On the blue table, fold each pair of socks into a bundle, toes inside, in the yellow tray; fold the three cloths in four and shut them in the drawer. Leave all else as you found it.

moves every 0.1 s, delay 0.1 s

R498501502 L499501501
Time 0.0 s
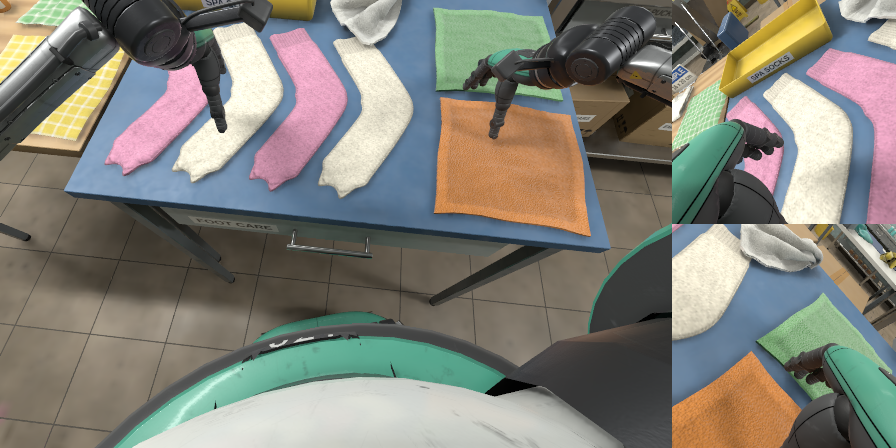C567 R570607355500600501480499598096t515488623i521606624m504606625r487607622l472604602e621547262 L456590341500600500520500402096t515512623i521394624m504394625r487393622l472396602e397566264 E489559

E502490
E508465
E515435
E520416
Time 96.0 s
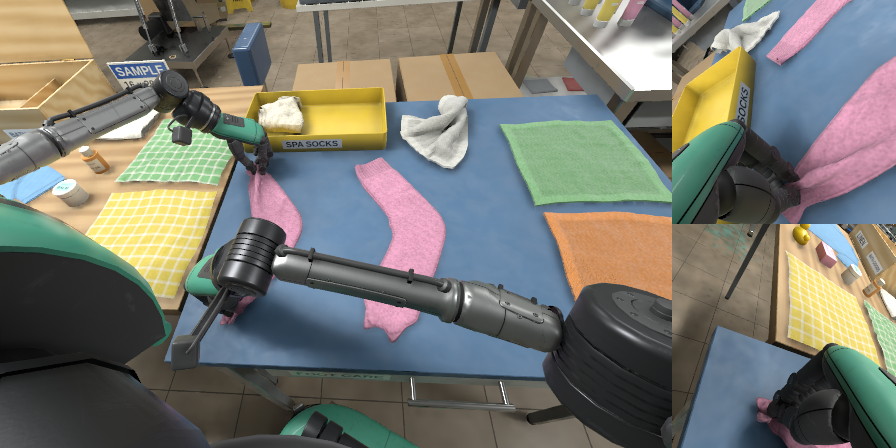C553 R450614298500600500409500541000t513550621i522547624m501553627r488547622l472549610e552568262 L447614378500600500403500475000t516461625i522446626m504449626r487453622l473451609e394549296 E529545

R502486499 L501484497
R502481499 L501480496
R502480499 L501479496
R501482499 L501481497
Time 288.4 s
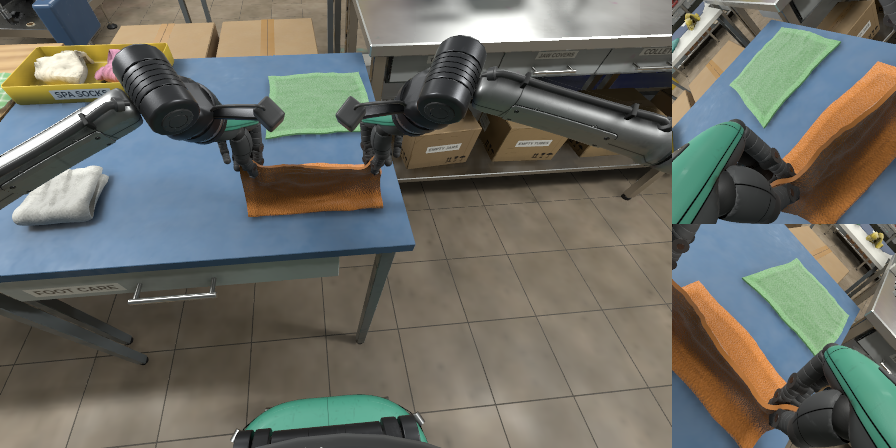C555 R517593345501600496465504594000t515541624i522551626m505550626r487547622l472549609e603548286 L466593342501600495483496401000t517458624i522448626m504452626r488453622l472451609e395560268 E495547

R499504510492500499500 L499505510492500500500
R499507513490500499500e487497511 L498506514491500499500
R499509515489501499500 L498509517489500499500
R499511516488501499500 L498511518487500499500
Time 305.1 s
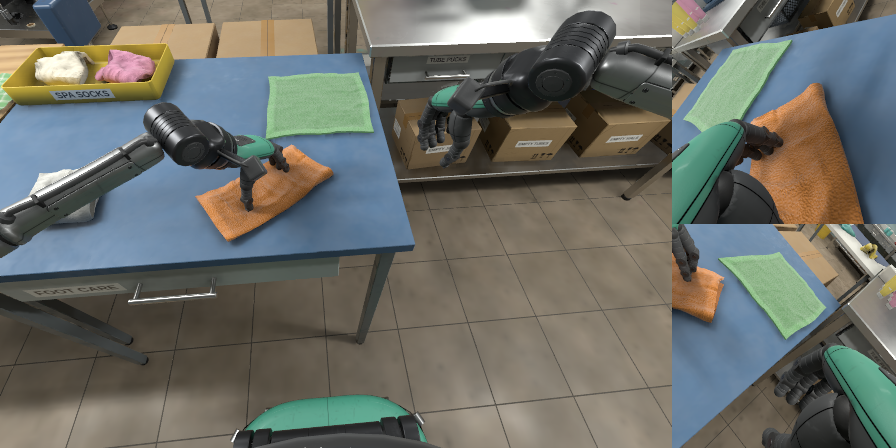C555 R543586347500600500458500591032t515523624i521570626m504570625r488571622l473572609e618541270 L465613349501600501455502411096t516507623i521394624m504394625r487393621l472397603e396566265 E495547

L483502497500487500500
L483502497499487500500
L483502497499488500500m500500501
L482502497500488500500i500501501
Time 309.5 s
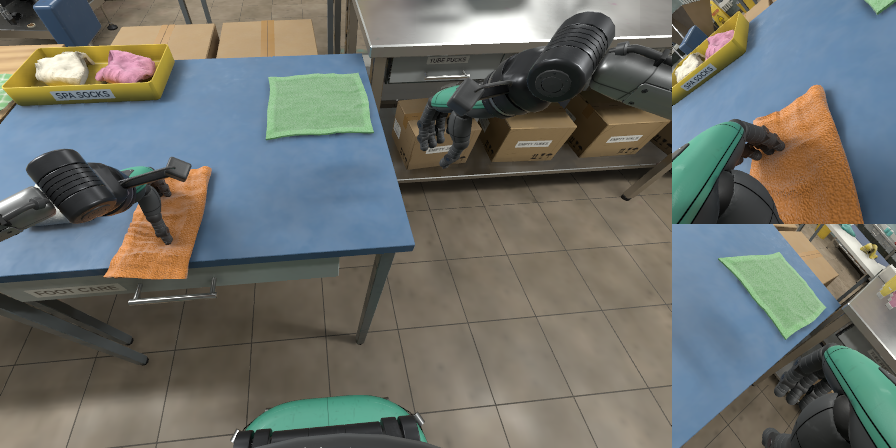C555 R543586347500600500458500591032t515523624i521570626m504570625r488571622l473572609e618541270 L423613332500600501535501406095t516508624i521401625m505394625r487393621l472397603e379557241 E495547

Li500505502
Li500506502
Li500505501
hold
Li500503500
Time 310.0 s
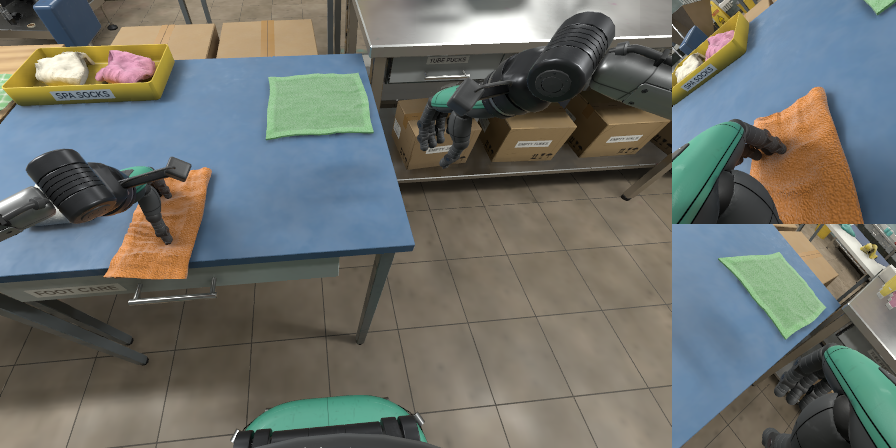C555 R543586347500600500458500591032t515523624i521570626m504570625r488571622l473572609e618541270 L423613332500600501535501406093t516508623i520404626m504395625r487393621l472397603e379557241 E495547

Li500502501m499499500
hold
Lm499498500
Li501501500
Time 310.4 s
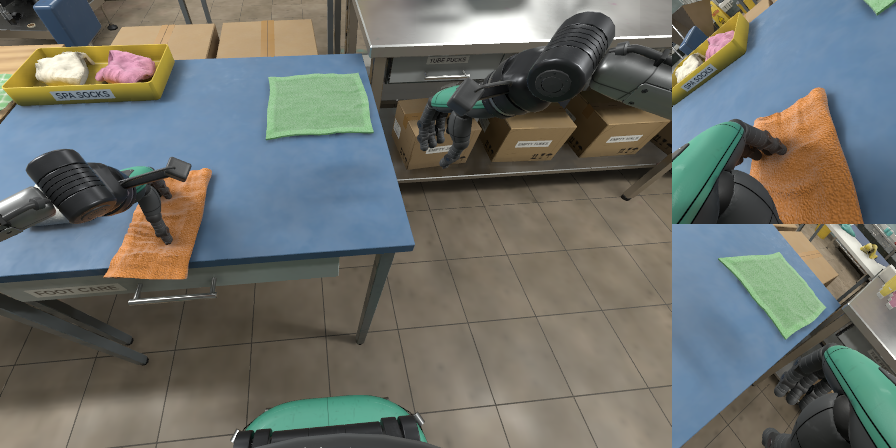C555 R543586347500600500458500591032t515523624i521570626m504570625r488571622l473572609e618541270 L423613332500600501535501406094t516508623i520404627m504394626r487393621l472397603e379557241 E495547

Li501499500
Li501498499m500499500
Li501498499
Li500497499
Li500494498
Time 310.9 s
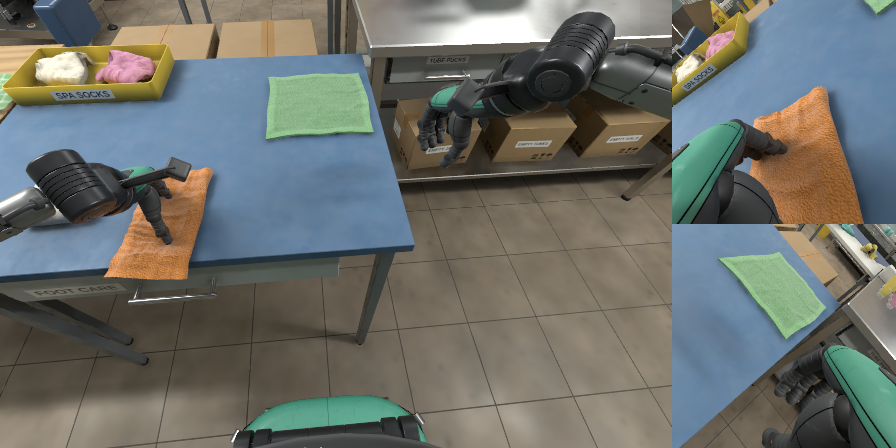C555 R543586347500600500458500591032t515523624i521570626m504570625r488571622l473572609e618541270 L423613332500600501535501406095t516508623i521403627m504393625r487393621l472397603e379557241 E495547

Li500493498
Li501491497
Li501491497
Li501492497
Li500493497m501500500
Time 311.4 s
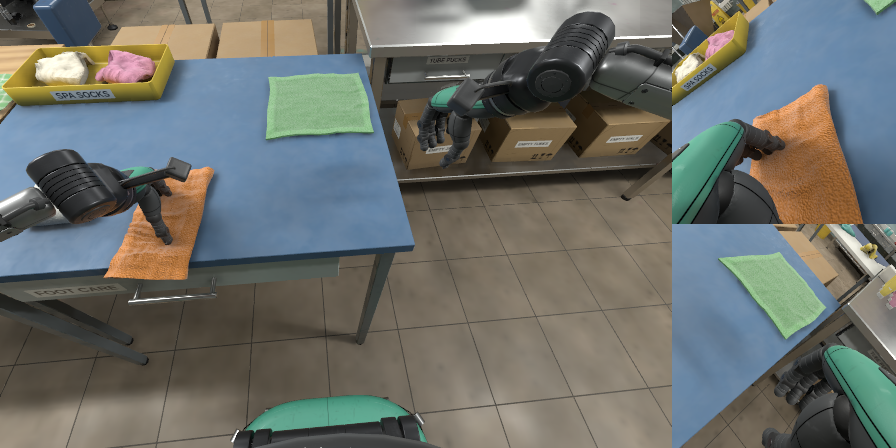C555 R543586347500600500458500591032t515523624i521570626m504570625r488571622l473572609e618541270 L423613332500600501535501406096t516508624i521395625m504393625r487393621l472397603e379557241 E495547

Li500494497
Li500494497
hold
hold
Li500494498m500501500
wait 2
Li500498499m500501500
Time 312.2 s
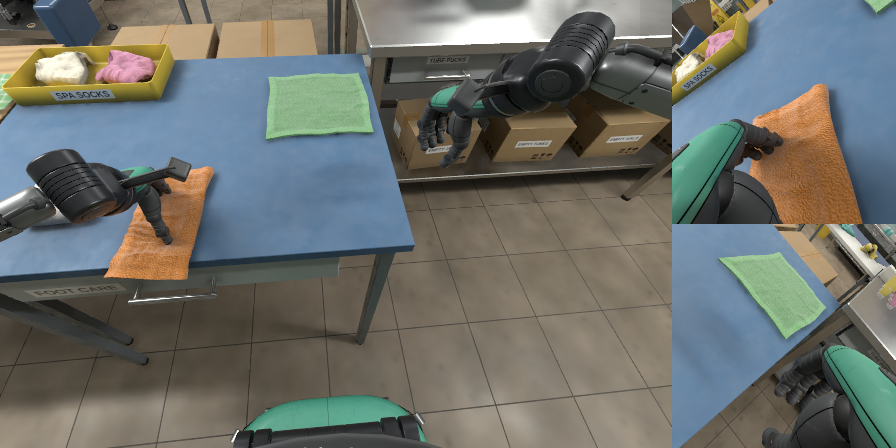C555 R543586347500600500458500591032t515523624i521570626m504570625r488571622l473572609e618541270 L423613332500600501535501406096t516508624i521391623m504393625r487393621l472397603e379557241 E495547

Li500502501
Li500503501
hold
Lm500501500
Li500501501
hold
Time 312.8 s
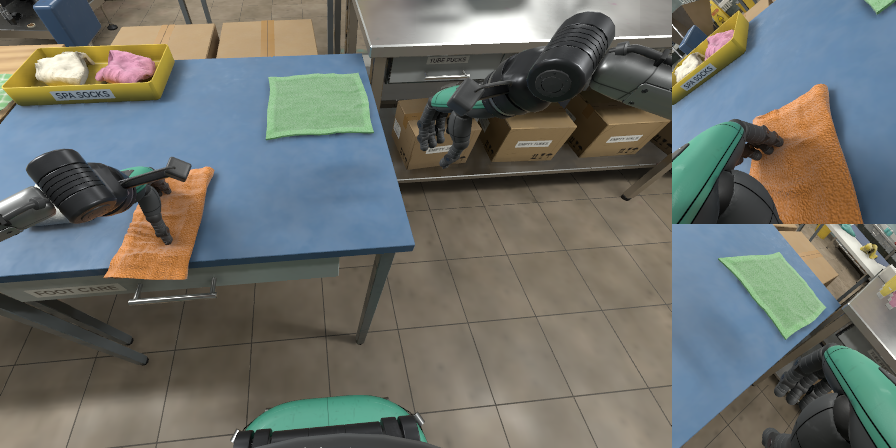C555 R543586347500600500458500591032t515523624i521570626m504570625r488571622l473572609e618541270 L423613332500600501535501406096t516508623i521393624m504393625r487393621l472397603e379557241 E495547

Lm500502500
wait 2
Li499499500m500501501
hold
Li500499500
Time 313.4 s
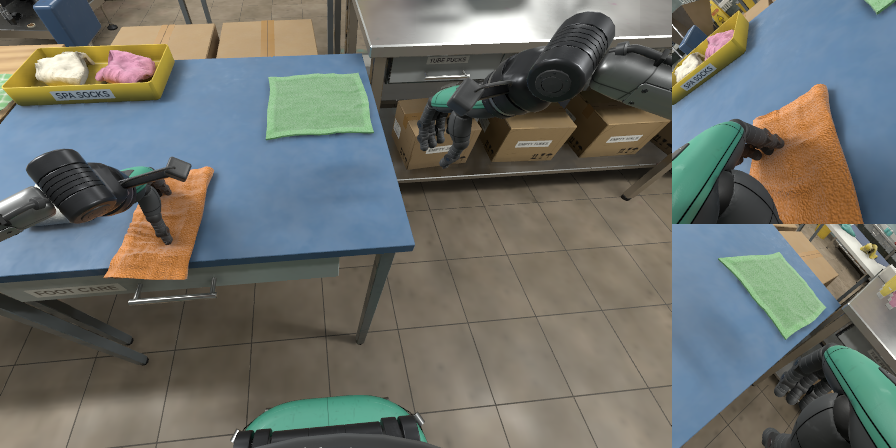C555 R543586347500600500458500591032t515523624i521570626m504570625r488571622l473572609e618541270 L423613332500600501535501406096t516508623i521395624m504394625r487393621l472397603e379557241 E495547

Li500499500
hold
Lm500500501
Li500499500
hold
Lt499497501i500501500m500501499r500502500l500501501
L500499499501501500500t499489501i500506501m500506499r500507500l500506503
L500493497503502501500t499485501i500511501m500512500r500512500l500509505
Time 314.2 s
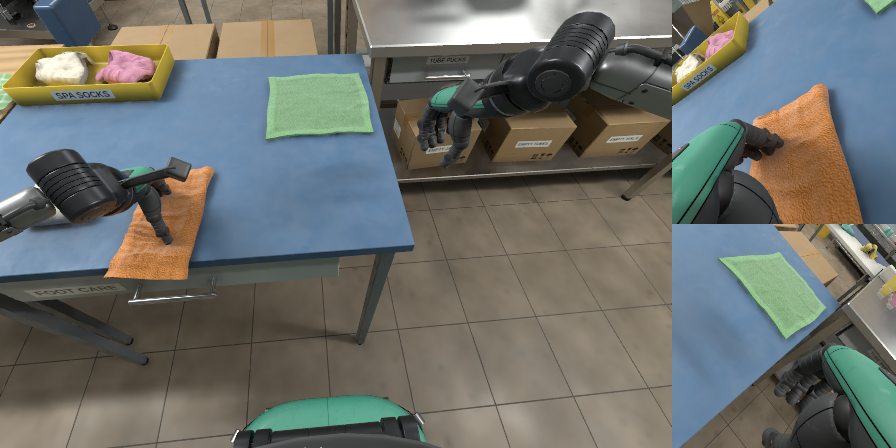C555 R543586347500600500458500591032t515523624i521570626m504570625r488571622l473572609e618541270 L423613332500600501534501406096t515507624i521397625m504394625r487395621l472398603e379557241 E495547

L500488495506503502500i500509500m500512500r500512500
L500485493509505503500t500495500i500507499m500512500r500512500l500508503
L501486490512506503500t500498500i500507499m500505500r500505500
L501488489514505503500i500503500m500505500r500504500
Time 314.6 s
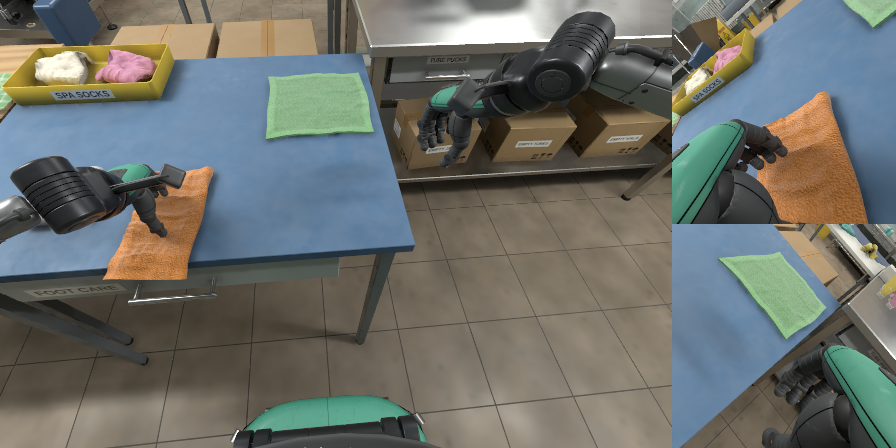C555 R543586347500600500458500591032t515523624i521570626m504570625r488571622l473572609e618541270 L423608330496599512529512405069t515494625i521409626m504410625r487410621l473411609e376551235 E495547

L500491487514505504500t500498500i500499500m500501500r500502500l500499500
L500494485515505504500t501484499i500505500m500504500
L500496484515505503500t501500500i500503500m500501500
L500497483515505502500t500504500m500501500
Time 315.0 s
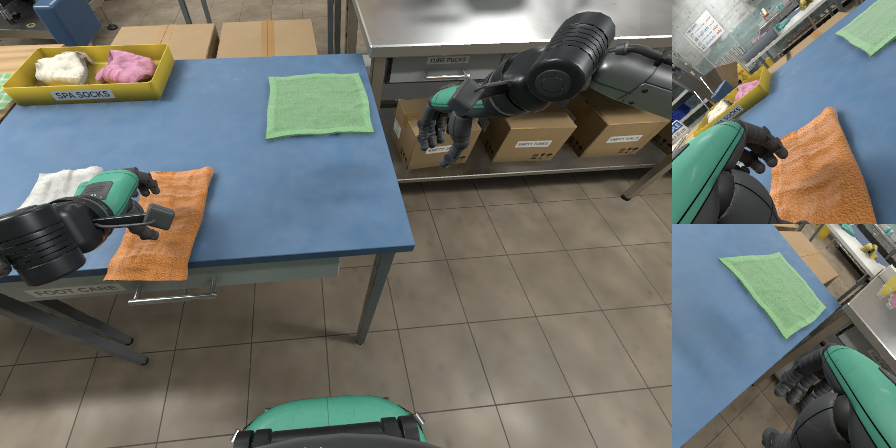C555 R543586347500600500458500591032t515523624i521570626m504570625r488571622l473572609e618541270 L423604325492594534520535408057t515485624i521414626m504413625r487413621l473412610e373543227 E495547

L500498483515505502500
L501500482515505503500l500499500
L501501480515506502500
L501502478515506502500
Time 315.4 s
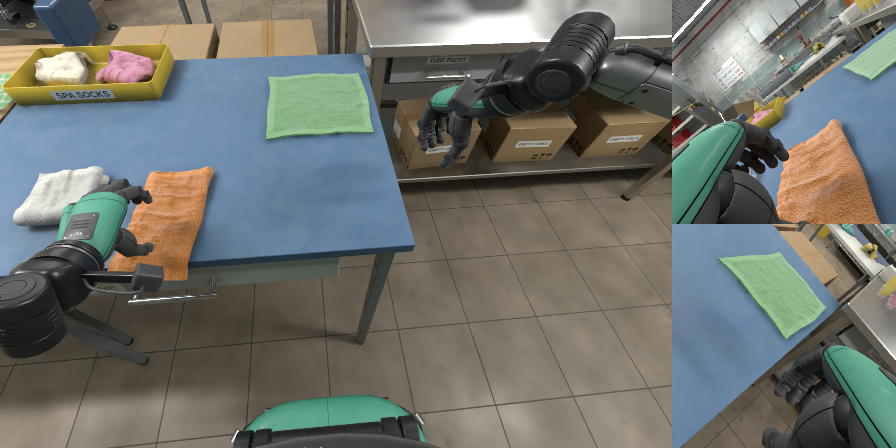C555 R543586347500600500458500591032t515523624i521570626m504570625r488571622l473572609e618541270 L424603318492584554512555417064t515492625i521414626m504413625r487413622l473411609e372536222 E495547

L502504477515506501500
L502506476515506501500
L501508477515506501500
L502510478515506500500
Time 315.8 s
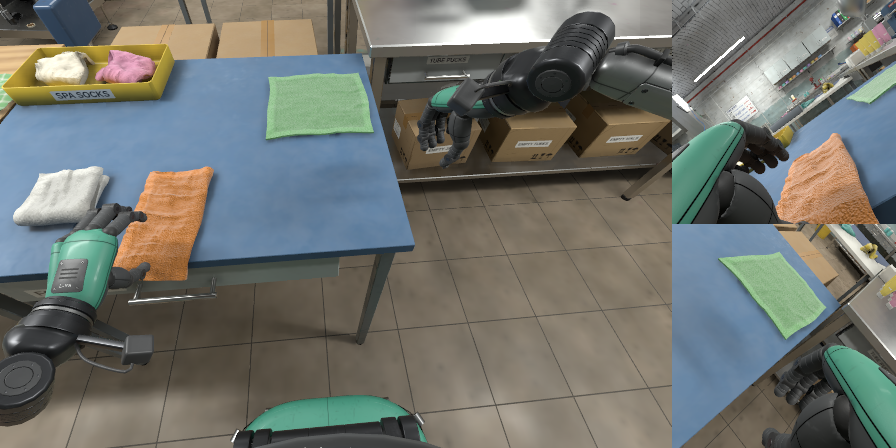C555 R543586347500600500458500591032t515523624i521570626m504570625r488571622l473572609e618541270 L424605308497568574503574432064t515492625i521414626m504413625r487413622l473412609e372535221 E495547

L502516481515505500500
L501523484515504500500
L501527493511503500500
L500528504507502500500
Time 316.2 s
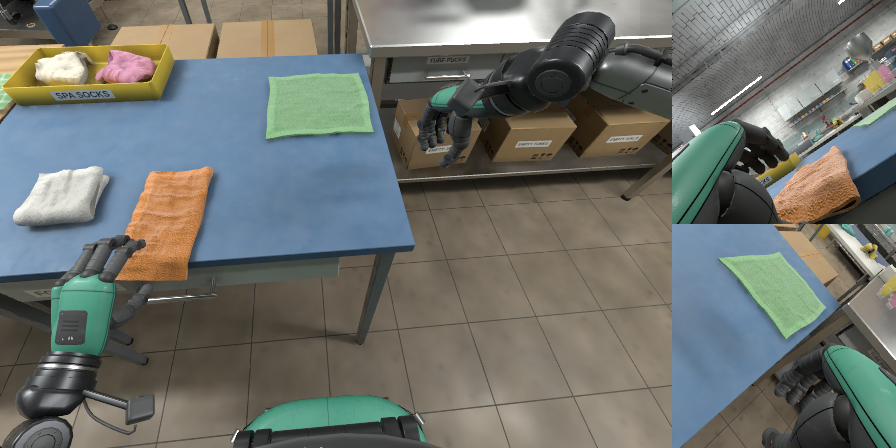C555 R543586347500600500458500591032t515523624i521570626m504570625r488571622l473572609e618541270 L425612302502553585499585447064t515492625i521414626m504413625r487413622l473412609e374548220 E495547

L499520514
L498508520501500500500
L498501518e501505507
L499499513
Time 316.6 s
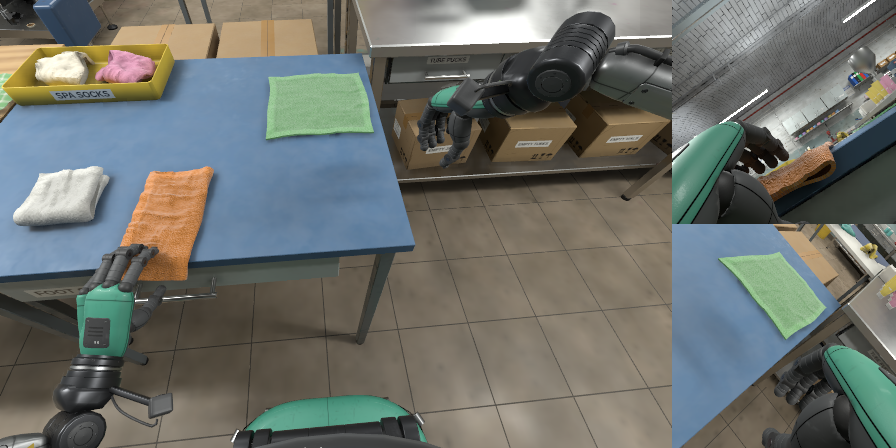C555 R543586347500600500458500591032t515523624i521570626m504570625r488571622l473572609e618540270 L425619308503548587499587452064t515492625i521414626m504413625r487413622l473412609e376555222 E495547

L499499507
hold
L500500500
hold
